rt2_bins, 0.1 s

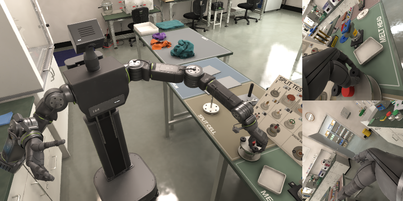R 476 -272 409, 69 73 5, 71 -65 -27, 81, tips 13 -10 103, 18 89 104, 3 90 105, -11 90 102, -24 88 86. L 673 470 93, 0 0 -100, -95 -33 0, 11, tips 10 -22 104, 15 -55 106, 6 -38 62, -8 -35 55, -18 -33 50. Base. Camera 936 -198 852, -70 39 -60, 54 84 -8

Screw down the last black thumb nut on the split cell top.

0 128 128 128 128 128 128 0 128 128 128 128 128 128 128 128 128 128 128 128 128 128 128 128 128 128 128 128 128 255 128 127 128 130 128 128 128 128 128 128 128 128 128 128 128 128 128 128
